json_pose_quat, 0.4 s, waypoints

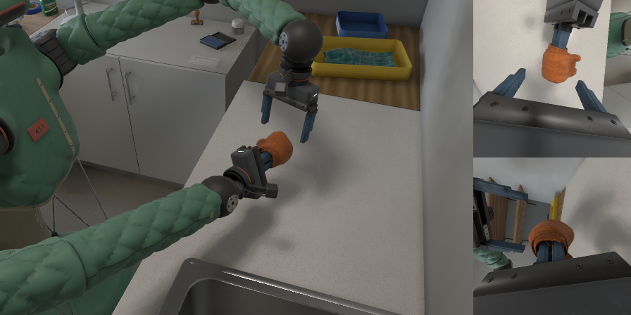R 795 -113 161, 52 85 -11, 31 -31 -90, 4. L 812 -88 225, -7 -12 -99, -85 53 0, 100. Base. Camera 791 -896 840, -8 74 -66, 99 12 2
{"right": {"position": [0.795, -0.113, 0.161], "rotation": [0.587, -0.743, 0.042, -0.319], "gripper": 0.004}, "left": {"position": [0.812, -0.088, 0.225], "rotation": [0.059, 0.483, -0.873, 0.034], "gripper": 0.100}, "base": [0.000, 0.000, 0.000]}

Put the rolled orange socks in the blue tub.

{"right": {"rotation": [0.587, -0.743, 0.044, -0.318], "gripper": 0.000}, "left": {"position": [0.813, -0.088, 0.146]}}
